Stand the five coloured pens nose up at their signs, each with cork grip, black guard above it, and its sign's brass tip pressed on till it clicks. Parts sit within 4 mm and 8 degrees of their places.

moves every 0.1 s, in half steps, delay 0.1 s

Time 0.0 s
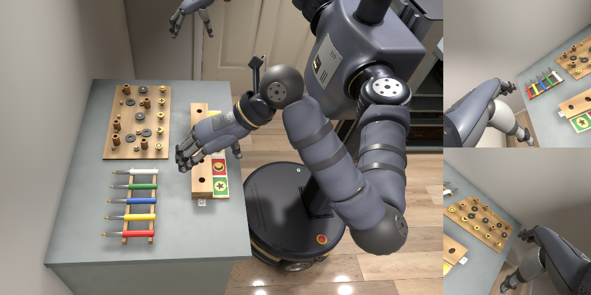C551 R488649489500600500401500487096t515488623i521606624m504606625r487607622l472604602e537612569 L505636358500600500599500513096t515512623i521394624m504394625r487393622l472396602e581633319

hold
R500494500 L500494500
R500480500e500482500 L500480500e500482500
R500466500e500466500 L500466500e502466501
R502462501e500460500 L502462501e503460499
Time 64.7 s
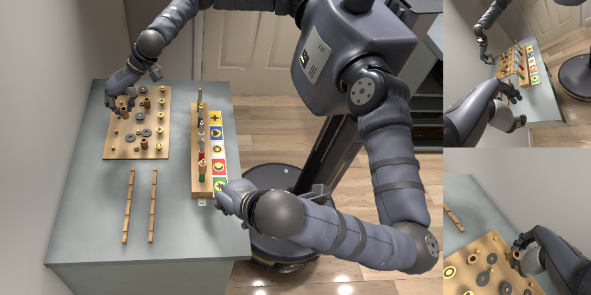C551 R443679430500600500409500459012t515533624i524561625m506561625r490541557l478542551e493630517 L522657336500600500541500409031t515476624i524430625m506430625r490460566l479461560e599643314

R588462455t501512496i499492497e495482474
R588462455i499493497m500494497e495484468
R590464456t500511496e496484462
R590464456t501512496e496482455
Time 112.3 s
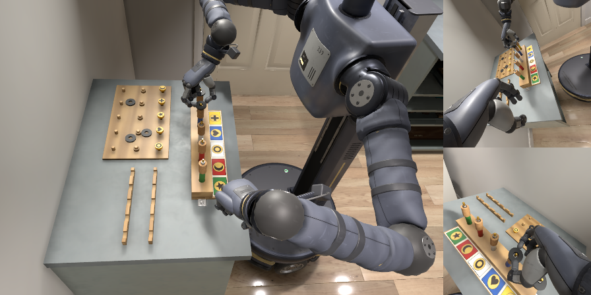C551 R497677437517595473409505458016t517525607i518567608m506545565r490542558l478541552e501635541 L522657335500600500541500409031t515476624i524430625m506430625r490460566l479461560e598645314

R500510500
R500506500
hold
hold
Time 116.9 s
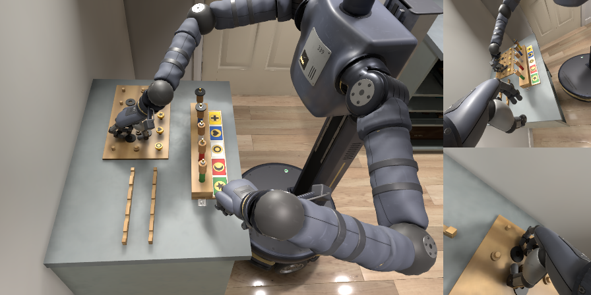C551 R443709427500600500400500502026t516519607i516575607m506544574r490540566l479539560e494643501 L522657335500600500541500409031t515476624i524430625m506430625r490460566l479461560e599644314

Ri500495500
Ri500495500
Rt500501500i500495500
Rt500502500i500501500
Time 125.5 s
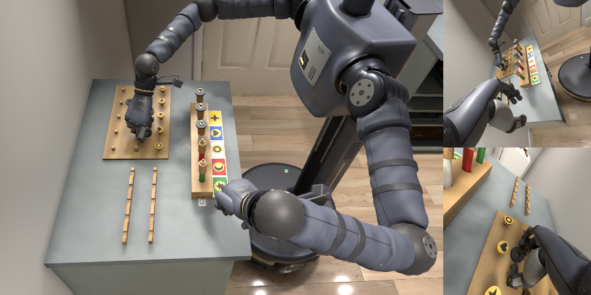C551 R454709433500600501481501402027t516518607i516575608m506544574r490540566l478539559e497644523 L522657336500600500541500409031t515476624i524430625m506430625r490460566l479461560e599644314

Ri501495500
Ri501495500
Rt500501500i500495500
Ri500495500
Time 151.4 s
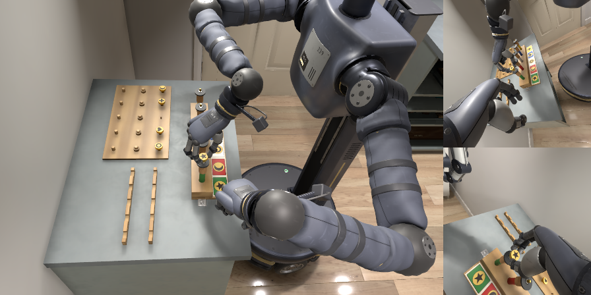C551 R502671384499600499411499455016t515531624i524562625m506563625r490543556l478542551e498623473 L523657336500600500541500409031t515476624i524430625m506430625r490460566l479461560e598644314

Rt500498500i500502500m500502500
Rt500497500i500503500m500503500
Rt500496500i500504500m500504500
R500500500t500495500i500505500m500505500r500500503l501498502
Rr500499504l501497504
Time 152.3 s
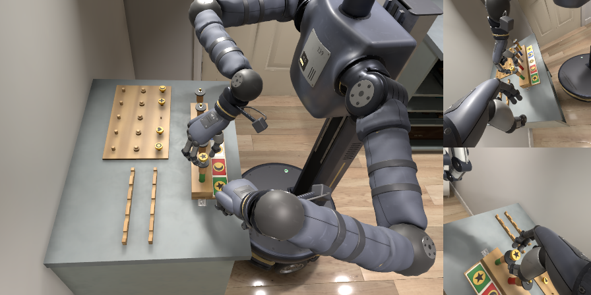C551 R502672384499600500411499455030t515524624i524569625m506570625r490541562l478540555e498623473 L522657335500600500541500409031t515476624i524430625m506430625r490460566l479461560e598644314

R501480503495500507500t500500501l500500502
R501478503495500509500r500500502
R502478501497500507500r500500502l501500502
R500486500499500504500r500499501
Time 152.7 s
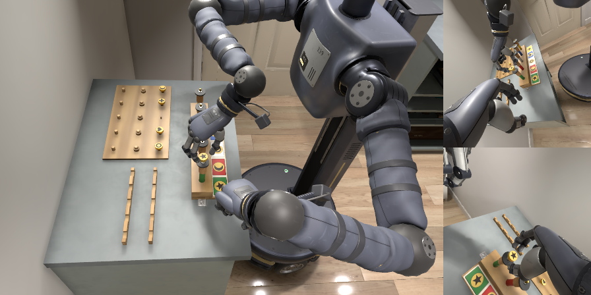C551 R502668384495600497411494455031t515524624i524569625m506570625r490541564l478539558e497621473 L522657335500600500541500409031t515476624i524430625m506430625r490460566l479461560e598644314

Rr500499501
Rl500500501
hold
Rt500505500i499496500m500496500
Rt500513500i499489500m500488500
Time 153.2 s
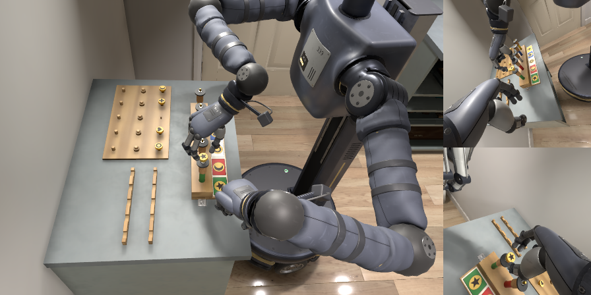C551 R502666384493600496411492455031t515524625i524569625m506570625r490540566l479539559e497620473 L522657335500600500541500409031t515476624i524430625m506430625r490460566l479461560e598644314

Ri500489500
Rt500504499i500499500m500499500
Rt501508498i500496499m500497499r500500498l500500498
Rt500502500i500499500m500499500r499500500l501500500
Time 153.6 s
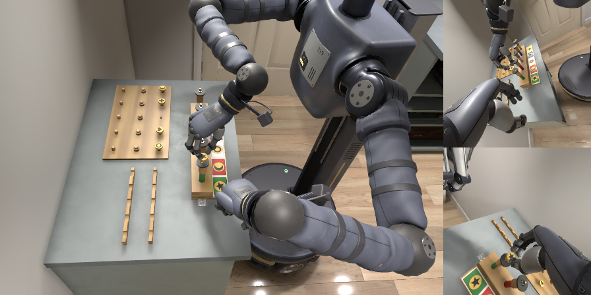C551 R502666384493600496411492455009t515535625i524560625m506560625r490540566l479539560e497620473 L522657335500600500541500409031t515476624i524430625m506430625r490460566l479461560e598644314

Rt501506499i499495500m500495499r500500499l500500499
Rt501508497i499495499m500495498r500500497l500500498
Rt499500500i500499500m501500500r500500501l500500501
Rt499495501m500500501
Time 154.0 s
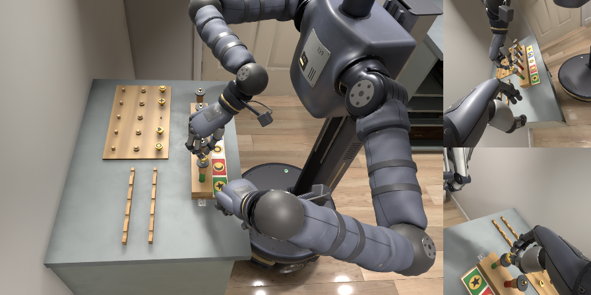C551 R502666384493600496411492455000t516542623i523556625m506556624r490540564l478539558e497620473 L522657335500600500541500409031t515476624i524430625m506430625r490460566l479461560e598644314

Rr500500502
hold
hold
R502506501e501494498
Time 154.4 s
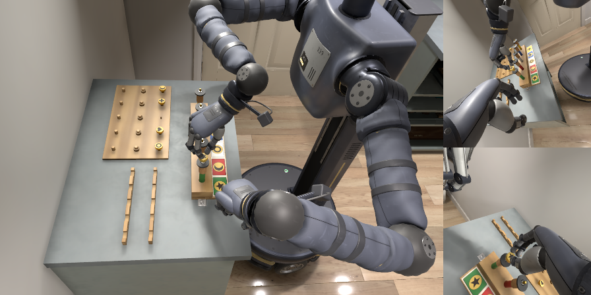C551 R502666384493600496411492455005t515537624i523557625m506557625r490540566l479539560e497620473 L522657335500600500541500409031t515476624i524430625m506430625r490460566l479461560e598644314

R502512501499500502500
R502512501
R501510503
R499508502
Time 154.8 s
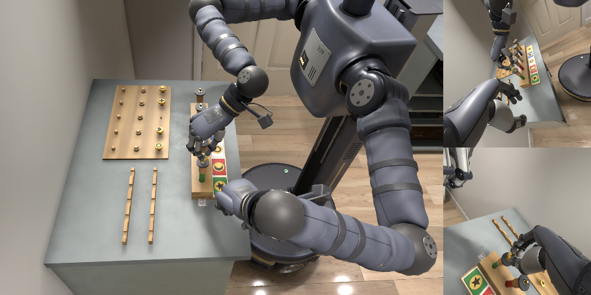C551 R502668384492600496411492455005t515537624i523557625m506556625r490540566l479539560e497620473 L522657335500600500541500409031t515476624i524430625m506430625r490460566l479461560e599644314

R499514502m501501500
R499518502
R499522502t500499501i500499500m501501501
R499524502m500501501
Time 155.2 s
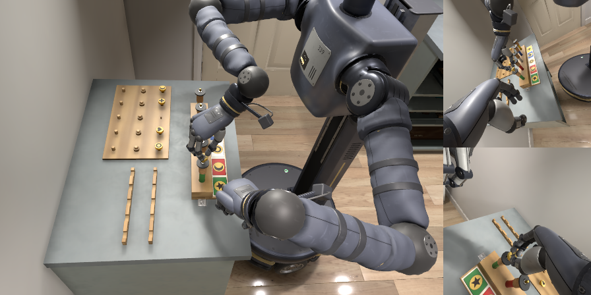C551 R502669384492600495411491455005t515537624i524557625m506556624r490540566l479539560e497621473 L523657336500600499541500409031t515476624i524430625m506430625r490460566l479461560e599644314

R499526504r500500499l500500499
R499524504
R499526502
hold
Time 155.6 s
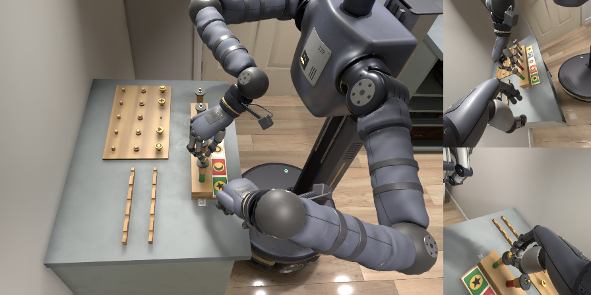C551 R502669385492600495411490455005t515537624i524557625m506556624r490540565l478539559e497621474 L523657336500600499541500409031t515476624i524430625m506430625r490460566l479461560e599644314

hold
R498514499t500499500i500500499r500500499l501500499
R496502499t500496500i500504500m500505501l501500500
R496494499t500488500i501511500m500512501r500500501
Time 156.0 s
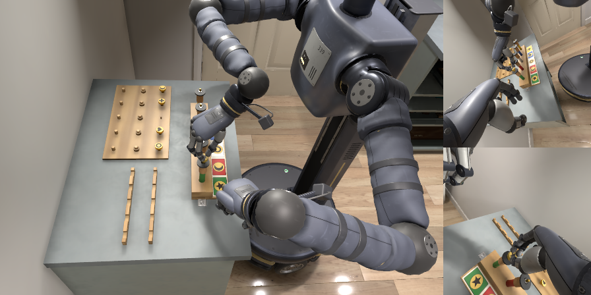C551 R502669385492600496411491455005t515537624i524558625m506556624r490540565l479539558e497621473 L523657336500600499541500409031t515476624i524430625m506430625r490460566l479461560e599644314

R497486503t500483500i500515500m500517501l500500501
R493478519i500512500l500500501
R485478539
R473488569501502498500e480486567
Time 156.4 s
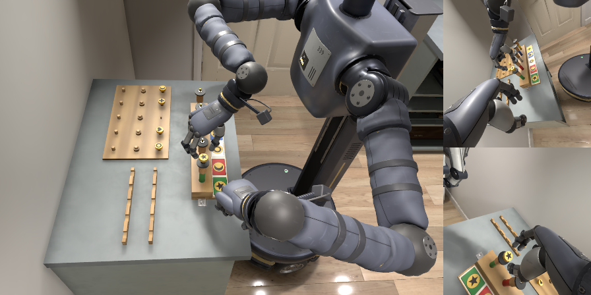C551 R501666387492600496411492455036t515521624i524572625m506573625r490540566l479539559e497620475 L523657335500600500541500409031t515476624i524430625m506430625r490460566l479461560e599644314

R463496591501502496500 Le500498500
R459498600
R461500601501502498500
R463502601
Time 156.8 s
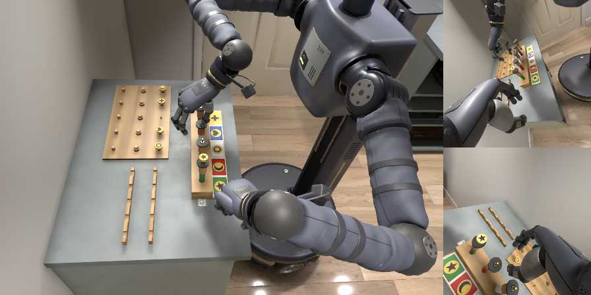C551 R493665407494600497411493456039t515520624i524573625m506574625r490540566l479539559e492618494 L522657335500600500541500409031t515476624i524430625m506430625r490460566l479461560e599644314

R462500599501502496500
R460504598
R460510598503500497500
R462520597e527510603
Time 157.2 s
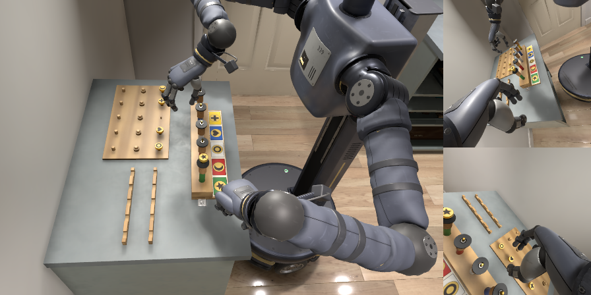C551 R484666429496600497410495457039t515520624i524573625m506574625r490540566l479539559e493620518 L522657335500600500541500409031t515476624i524430625m506430625r490460566l479461560e599644314

R463530595501502498500e534510599
R463538591e539514592
R463544589501502498500
R463548589
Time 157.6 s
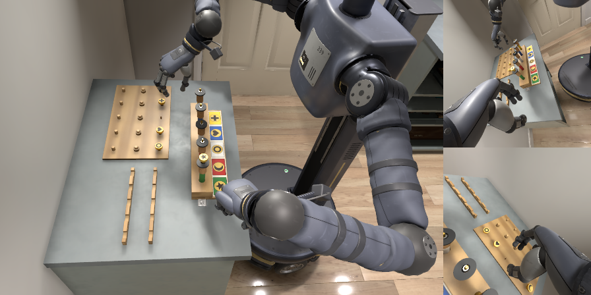C551 R476673450497600498410497457039t515520624i524573625m506574625r490540566l479539559e500623541 L522657336500600500541500409031t515476624i524430625m506430625r490460566l479461560e599644314

R465548589501502498500
R465548589
R464548587503502499500e547506555
R465552585
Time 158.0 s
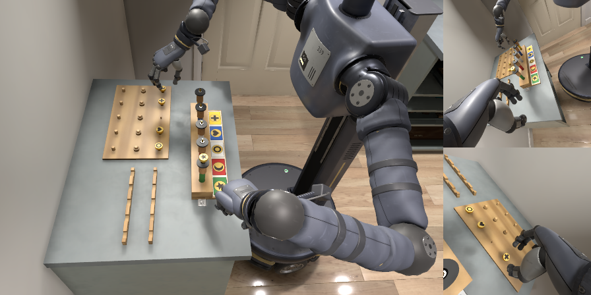C551 R468684470499600499409498459039t515520624i524573625m506574625r490540566l479539559e511628557 L522657336500600500541500409031t515476624i524430625m506430625r490460566l479461560e599644314

R468556578501500498500
R479558554
R488552530
R496530511500502500500
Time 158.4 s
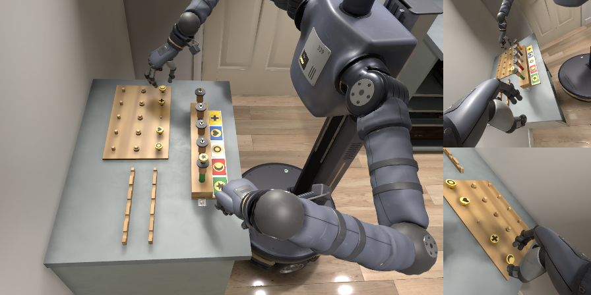C551 R462696484500600499409500459039t515520624i524573625m506574625r490540566l479539559e519630565 L522657336500600500541500409031t515476624i524430625m506430625r490460566l479461560e599644314

R499508502
hold
hold
R503514499502500501500t500504500i500496500m500496500
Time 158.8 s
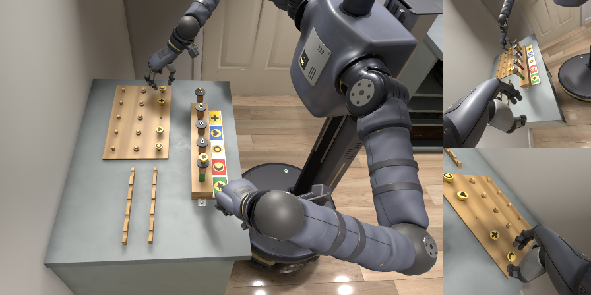C551 R462698485500600499409500459039t515520624i524573625m506574625r490540566l479539559e520631566 L522657335500600500541500409031t515476624i524430625m506430625r490460566l479461560e599644314

R503528499t500512500i500489500m500488500
R501520498t501505500i500498500m500498500
Rt500501500i500498500m500498500
R500500500t500503500i500496500m500496500
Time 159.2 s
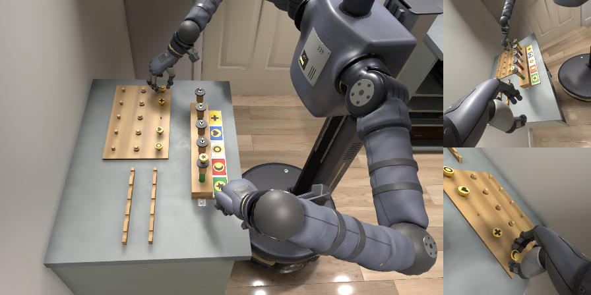C551 R462702485500600500409500459025t515527624i524568625m506567625r490540566l479539559e519633565 L522657336500600500541500409031t515476624i524430625m506430625r490460566l479461560e599644314

Rt500503500i500495500m500495500
Rt500504500i500495500m500496500
Ri499499499m500498499
Rt501508498i499497499m500496498r500500498l500500498
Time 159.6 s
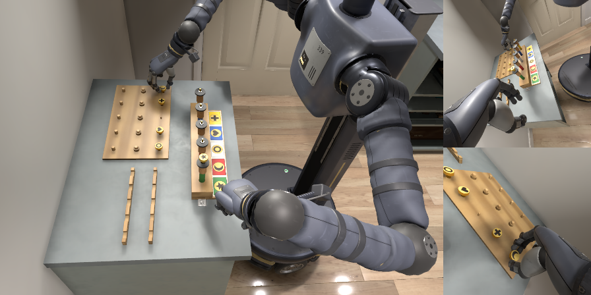C551 R462702485500600500409500459020t515529624i524563626m506564626r490540566l479539559e519633565 L522657336500600500541500409031t515476624i524430625m506430625r490460566l479461560e599644314

Rt501511497i499495499m500495498r500500497
Rl501500497
R500496500t501511497i499494498m500494498r500500497
R501476498i499494498m499493498r500500497l501501498
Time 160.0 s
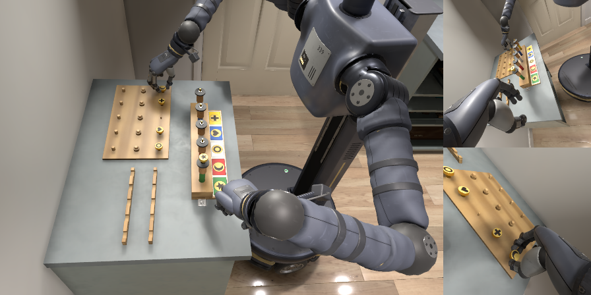C551 R462702485500600500409500459017t515531624i524563625m507563625r490540563l479539557e519633565 L522657336500600500541500409031t515476624i524430625m506430625r490460566l479461560e599644314

R503450493l500500498
R513432473t500512497r500500497l500500498e491472496
R523426451l500500498
R531434431t500513496i499494498r500501497l500501498
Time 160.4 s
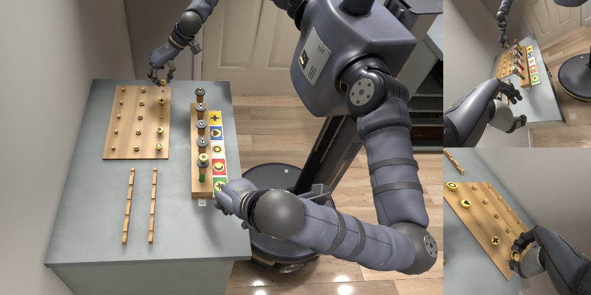C551 R464691481499600500409499459017t515531624i524562625m506562625r490540560l479540554e519629565 L522657336500600499541500409031t515476624i524430625m506430625r490460566l479461560e599644314

R538448418l500501498
R540452415l500501498e449484444
R540452415t501514496i499493498m500493497r499501499e447478432
R539452416l500501499
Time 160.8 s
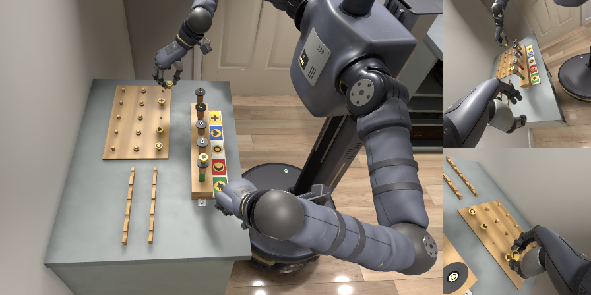C551 R472679463499600500409499460016t515531624i524562625m506562625r490541557l478541552e509626555 L522657336500600499541500409031t515476624i524430625m506430625r490460566l479461560e599644314

R540452415r500501499
R540456415501498498500r500501499
R539460412e460476409
R540470408e465476403
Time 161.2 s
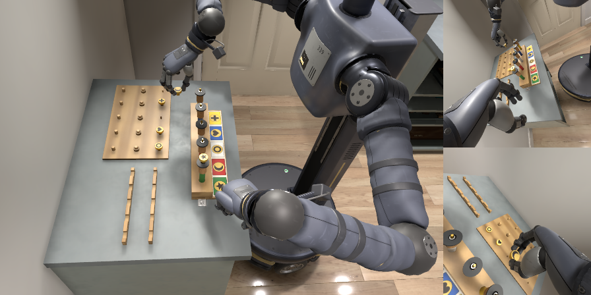C551 R481669444500600500409500459016t515531624i524562625m506562625r490542556l478542551e499622538 L522657336500600499541500409031t515476624i524430625m506430625r490460566l479461560e599644314

R543480407e472484397
R543494405e479492395
R541502405
R541506405
